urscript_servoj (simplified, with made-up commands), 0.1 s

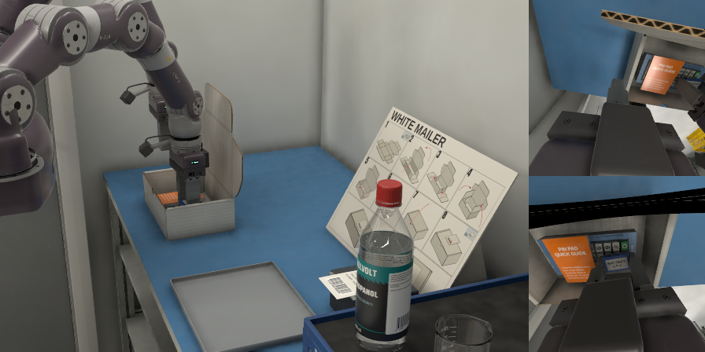R joints -40 61 20 62 -1 38 34, 438 124 835, -1 -2 -100, 11 -99 2, 43. L joints 19 38 20 98 -1 23 -17, 435 319 907, 1 1 -100, 2 -100 -1, 0. Torso joints 764. Base. Camera 71 -1364 1494, 32 87 -37, 94 -35 -1
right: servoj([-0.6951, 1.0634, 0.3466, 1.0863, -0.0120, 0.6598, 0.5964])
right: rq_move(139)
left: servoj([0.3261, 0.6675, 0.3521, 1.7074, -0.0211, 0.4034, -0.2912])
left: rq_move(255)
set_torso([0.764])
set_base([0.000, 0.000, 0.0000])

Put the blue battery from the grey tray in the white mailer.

right: servoj([-0.6941, 1.0944, 0.3483, 1.0663, -0.0109, 0.6421, 0.5943])
right: rq_move(166)
left: servoj([0.3268, 0.6679, 0.3521, 1.7072, -0.0198, 0.4037, -0.2931])
left: rq_move(254)
set_base([0.000, 0.000, 0.0001])
